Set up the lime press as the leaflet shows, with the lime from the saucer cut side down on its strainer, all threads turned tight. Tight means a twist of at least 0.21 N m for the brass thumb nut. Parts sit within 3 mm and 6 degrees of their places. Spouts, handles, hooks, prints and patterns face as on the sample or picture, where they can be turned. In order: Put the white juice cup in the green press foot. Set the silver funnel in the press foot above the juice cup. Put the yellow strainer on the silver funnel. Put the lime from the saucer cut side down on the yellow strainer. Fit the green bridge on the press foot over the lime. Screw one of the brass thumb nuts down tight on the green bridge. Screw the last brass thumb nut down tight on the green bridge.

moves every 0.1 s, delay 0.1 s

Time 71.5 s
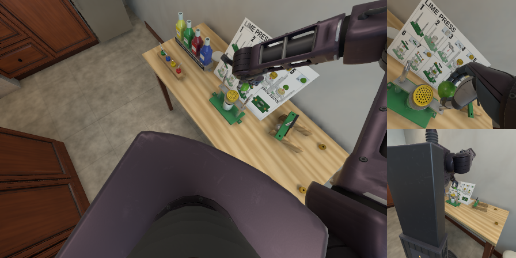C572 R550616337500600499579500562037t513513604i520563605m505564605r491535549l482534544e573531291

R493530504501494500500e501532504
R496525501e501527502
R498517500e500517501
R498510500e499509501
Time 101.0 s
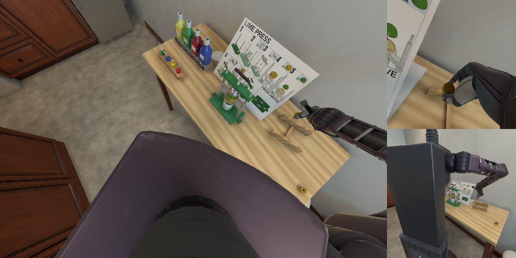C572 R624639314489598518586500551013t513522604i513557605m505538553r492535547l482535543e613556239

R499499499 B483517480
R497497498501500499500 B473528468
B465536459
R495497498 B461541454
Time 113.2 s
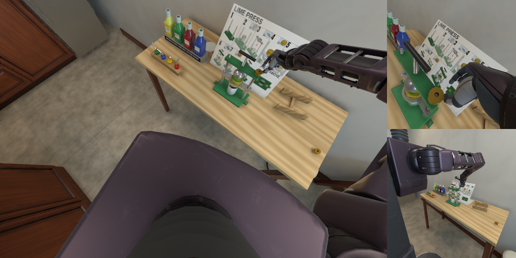C572 R576612356472596509531500595015t510521604i513561605m505538553r492536547l482535542e598541271

R482499501t504494501
R486499506t507496501m500500501r500500501
R489499508t508500500r500500501l500499501
R488499507t508505500
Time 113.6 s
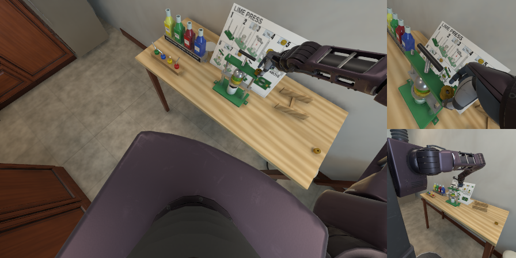C572 R570612356472596509531500595027t510510605i513561605m505537555r492535548l481535543e597542273

R487499499t506507499
R487500490t502505500i500501500m500500501r500500501l501500501
R492500482t498502500m500500504r500498502l501499502
R498499480t496501500i499501500m500500505r500498503l501498503
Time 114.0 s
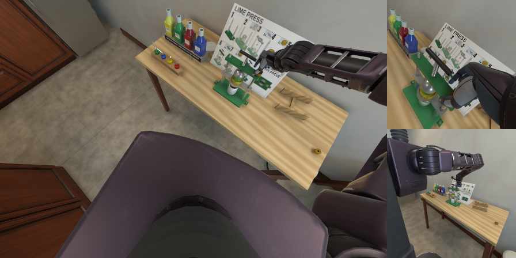C572 R566612354472596509531500595021t516516604i513562605m505537556r492535549l482534544e598542271

R505499486t497500500m500500505r500498503
R510499494r500501504l500499502
R513500497r500501503
R515500495i499496500l500500501
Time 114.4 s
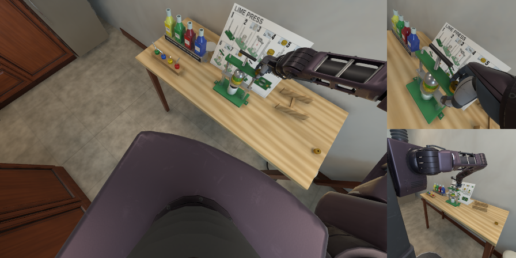C572 R568611350472595509530500595022t513516604i514566606m505537561r492534553l482532547e601541268

R514500492l500500501
R512500491i499491499
R511500499i500490499
R510500510i500491499l500501501
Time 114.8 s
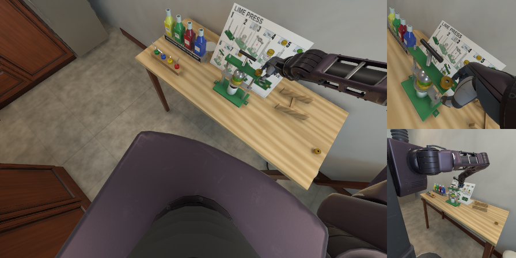C572 R573612348472595509531500595021t513516604i512563605m505537561r492534554l482532549e602541266

R505500519i500499500m500500501r500500501
R500500520i500502500
R493499513i500504500
R488499504
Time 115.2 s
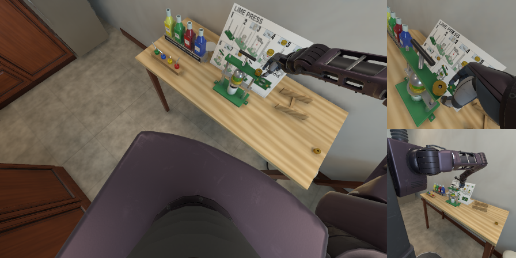C572 R576612355472596509531501595021t512515604i512561605m505537562r492534555l482533549e599541270

R485499502e495498506
R484500504
R483500507t506503500
R484500507t507506500
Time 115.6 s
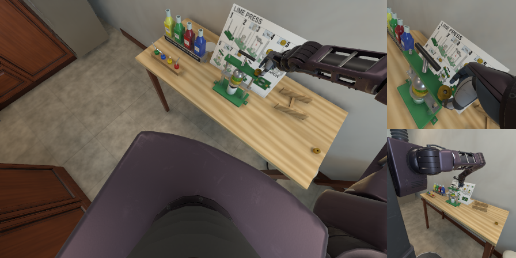C572 R571612356472596509531500595027t508510604i512563605m505537562r492534555l482533549e596541274

R485499500t507509500
R489500491500499500500t504509500
R499500487500493500500t500502500
R509500489500486500500t498499500e506496493
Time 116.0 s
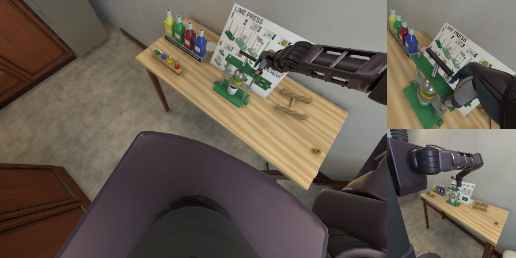C572 R566612354472596508529500596019t515518604i512563605m505537562r492534555l482533549e597541272

R512499495500482500500e506501492
R509499499500482500500t498498500
R503499500500489500500
Rl500500501
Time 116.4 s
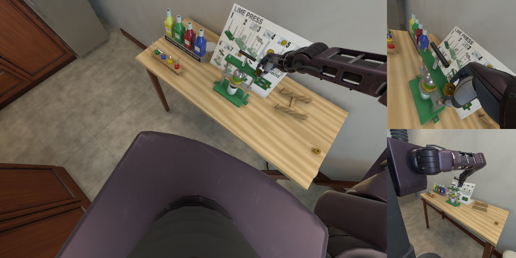C572 R571612353471596501506501600021t513517604i512563605m505537562r492534555l482533549e599543270

hold
hold
hold
Rt500505500i500496500
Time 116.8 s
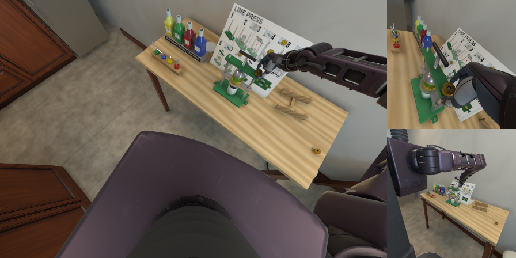C572 R571612353470596501505501600021t513516604i512563605m505537562r492534555l482533550e599543270

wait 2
Rt500499500i500496500
Rt500508498i501492499l501500499
Rt503525491i504476492m500500498r500500498l501500498
Rt505539481i507463481m500500497
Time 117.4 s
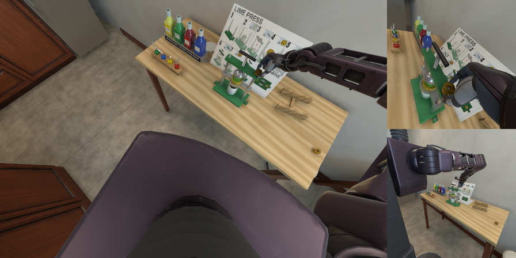C572 R571612353470596501505501600015t512520604i513559605m505537562r492534555l482533550e599543270

R499499499t506541478i507461477r500500497l500500498
Rt507541477i507461476m500500497l500500498
R499499500501502500500i507460476r499500498
R499499500501504500500m500500497r499500498l501500498
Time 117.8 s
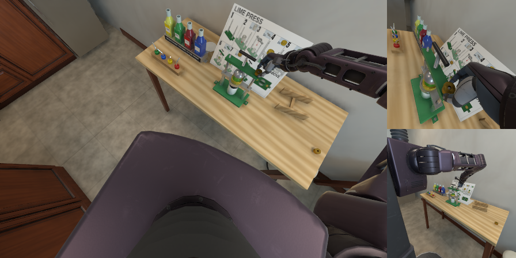C572 R571612353470596501505500600011t512523604i513557605m505537558r492534552l482533547e599543270

R499498499500507500500r500500498
R499499500500510500500e500494499
R499499500500512499500m500500498r500500498l500500498
R499499499500512499500
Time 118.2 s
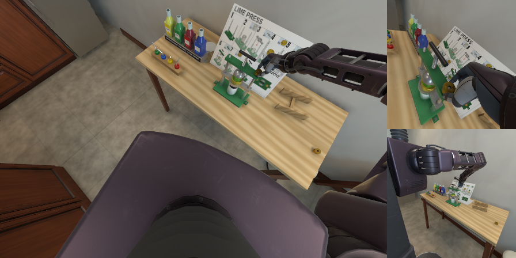C572 R571612353471595505516500599011t512523604i513557605m505537556r492534550l483533546e599541270

R499499499500512500500
R499499500500513500500m500500498r500501498l500501499
R499499500500513500500
R499498500500513500500
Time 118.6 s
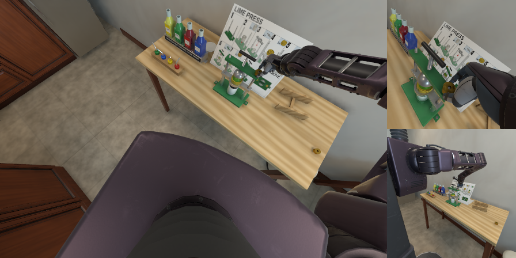C572 R571613353472596510533500594011t512523604i513557605m505537554r492534548l482534544e600542270

R499499500500513500500
R499499500500512500500
R499499500500512500500
R499499500500512500500
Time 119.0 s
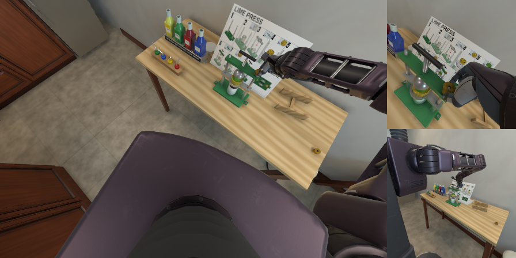C572 R571613353474596515550500587011t512523604i513557605m506537553r492535548l482534544e599544271

R499499500500513500500
R499499500500513500500
R499499500500513499500
R499499500500512499500
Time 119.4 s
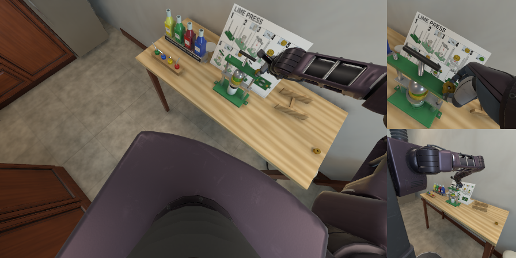C572 R571613353477595519565500576011t512523604i513557605m506537553r492535548l482534544e598546272

R499499500500512500500
R499499500500512500500
R499499500500513500500e493495509
R499499500500513500500
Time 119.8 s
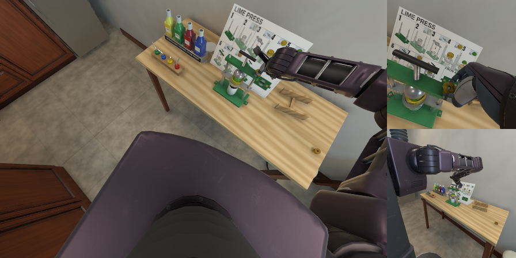C572 R571612352481595523577500564011t512523604i513557605m506537553r492535548l482534544e596546275

R499498500499513500500
R499499500499512500500
R499499500500512499500
R499499499500513499500t509541477m500501499r500501499l500501499e491496510
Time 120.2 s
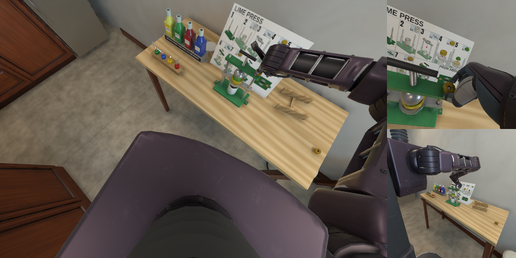C572 R570612352485595526587500549011t512523604i513557605m506537553r492535548l482534544e593545278

R499499499499513500500
R499499500499513500500
R499499500500512500500
R499499500500512500500
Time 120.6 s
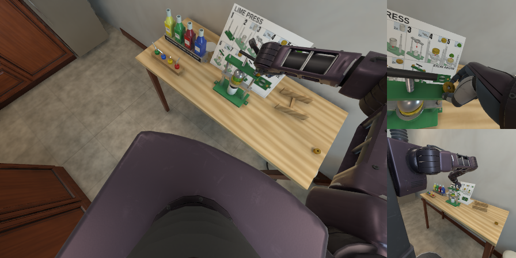C572 R570612352490595528595500532012t514523604i513557605m505538552r492535547l482535543e589545282

R499499500500513500500
R499499500499513500500
R499498500499513500500
R499499500500512500500
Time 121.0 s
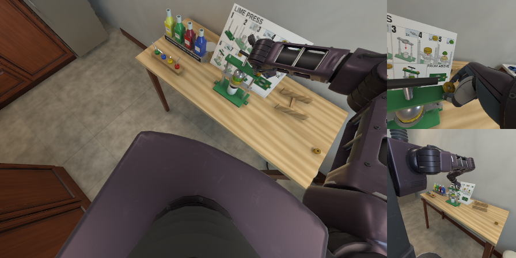C572 R570612352495595529599500515012t513523604i513558605m505538552r492535547l482535543e585546285

R500499500500508499500
Re487475508
R500499499
hold
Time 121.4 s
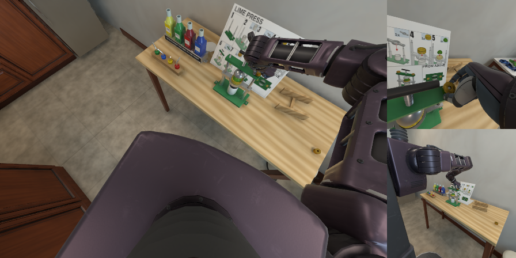C572 R570612352498595530600500506012t511523604i514558605m505538552r492535547l482535543e582544286

Rt508532486i505468485
R500499499499498500500t503512497i501488497e492479504
R500499499499496500500t500499500i500501500
R500499499500495500500t500498499i501504500
R500499499500495500500t500496499i501505500
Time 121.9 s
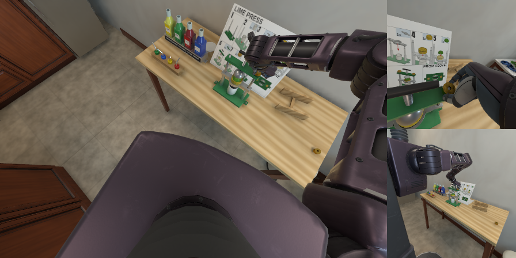C572 R571612352497596530599500510015t511521604i513559605m505538552r492535547l482535543e581538287

R500499499500494500500t501494500i500506500m500499504r500500503l500499503
R499500499500492500500t502494500i499503500m500499505r500499503
R499500499500488500500t502497501i499500500m500500506r500498506l500498505
R499499499500484500500t501500501m500500505r500500504l500500503
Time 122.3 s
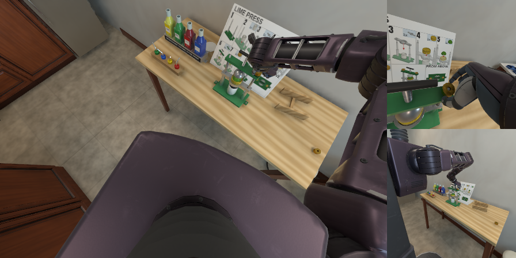C572 R571612352494595529598500520023t512515604i513564605m505537556r492535550l482534545e583538285

R499499499500482500500m500500505r500500503l500500503
R499499500500482500500m500499504r500500502
R500499500500482500500t500501500r500499503l501499502
R500500500500482500500
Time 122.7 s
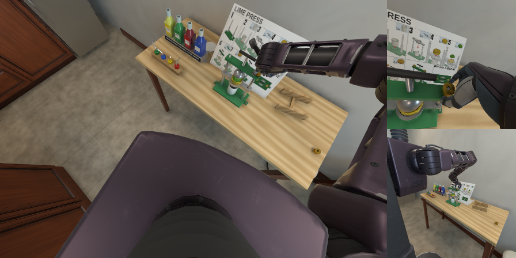C572 R571612353487595527590500545022t513515605i513563605m505537562r492534554l482534549e589536281

R499500500500482500500
R499499499500482500500e512503489
R499499500500482500500
R499499500500483500500e511504489
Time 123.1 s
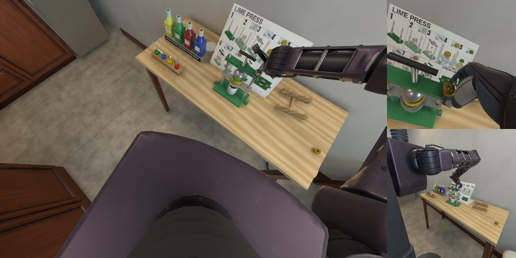C572 R571612352480596522575500567021t513516605i513563605m505536562r492533556l482533550e593537276

R499499500500489499500
hold
hold
hold
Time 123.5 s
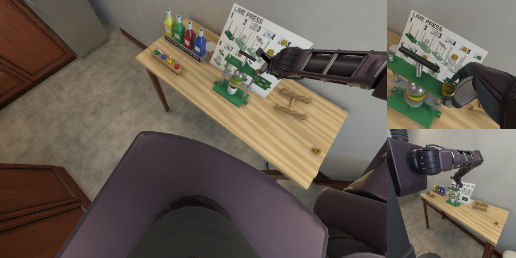C572 R571612352478596519565500576021t513516605i513563605m505536562r492533556l482533550e595537275

hold
Rt500505500i500496500
hold
Rt500505500
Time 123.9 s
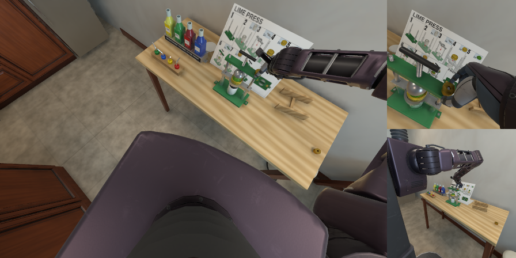C572 R571612352478596519565500576017t513519605i513560605m505536562r492533556l482533550e595537275

Rt500502500i500496500
Rt500507498i500494499
Rt502525491i503477492m500500498r500500498l500500498
Rt505539481i506464481m500500497
Rt504534485i505468485r500500497
Rt504525491i503476491m500500497l501500498
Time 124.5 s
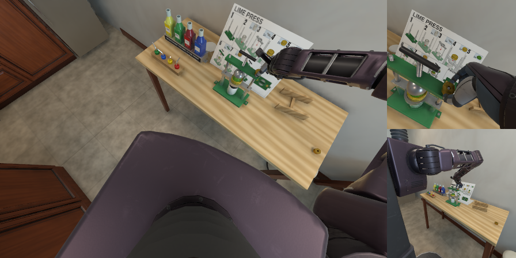C572 R571612352478596519565500576012t511523604i514557605m506536560r492533554l482533548e595537275

R499499499500502501500t505523492i503478492m500500497r500500498
R499499499500504501500t505524491i503477491r500500498l501500498
R499499499500506500500t506529488i505473488m500500497r500500498l500500498
R498499500500507499500t506531486i503470486r499500498
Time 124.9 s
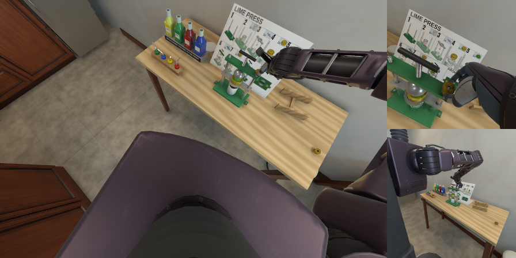C572 R571612352478595520569501572012t511522604i512557604m506536557r492533551l483533546e595538275

R498499500501507500500t507535483i507468484m500500497r499500498l500500498
R497499500501508500500t507538480i507465481r500500498l500501498
R498499500500508500500t508540478i507463479m500501498r500501498
R497499501500508500500t509541477i509461477
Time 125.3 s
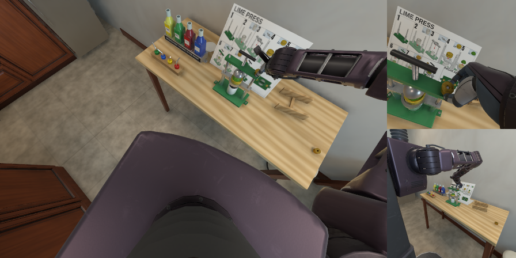C572 R571612352481595523577500564009t509525603i513556604m506537554r492533549l482534544e593538277

R497499502500508500500l500501499
R496499502500509500500
R497499502500509500500
R497499502500508500500t514538478r500501499l500501500
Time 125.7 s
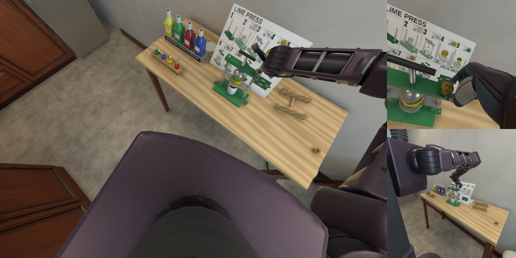C572 R571612352483595525584501554008t506526603i513556604m506537553r492534548l482534543e591539279

R497499502500508500500
R497499502500508499500
R497499502501508500500
R496499503501509500500t516538478r499501499
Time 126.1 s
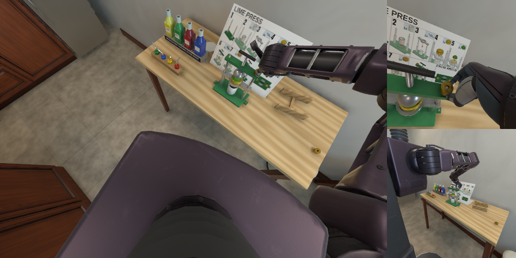C572 R571612352487596526590500545007t506527603i513556604m506537553r492535547l482535543e590539281

R496499503500509500500
R497499503500508500500
R497499503500508500500
R497499503500508500500
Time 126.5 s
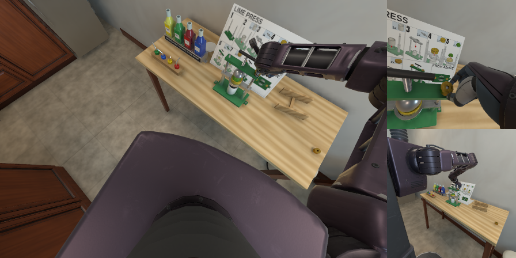C572 R571612352490596528594501534006t505528602i513556604m506537553r491536547l482535543e587540283

R497499503501507500500t518537477
R497499503501505500500e495499504
R497500503500503500500
R497499503500503500500t520536477
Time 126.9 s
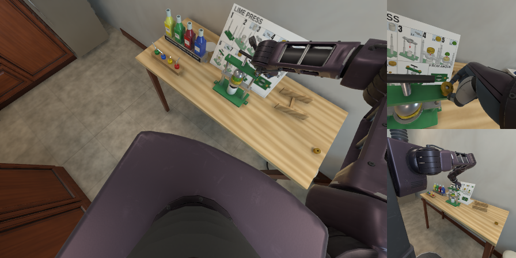C572 R571612352492596528596501527005t504529602i513556604m506537553r491536547l482535543e586540284

R497499503500503500500e495498504
R497499503501503500500e494497505
R497499503501505500500e492495506
R497499504500507500500
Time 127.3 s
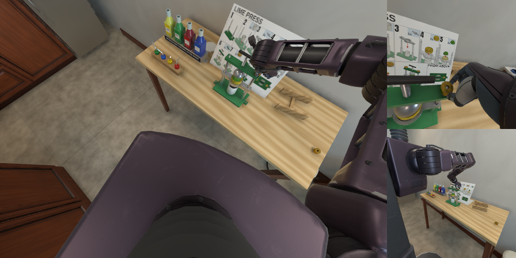C572 R571612351493596528598500521003t506530602i513554604m506537553r491536547l482535543e584539286

R496498506501506500500t512534480i508464478
R496498511501504500500
R492499511500502500500t506521487i507469479
R490499508501501500500
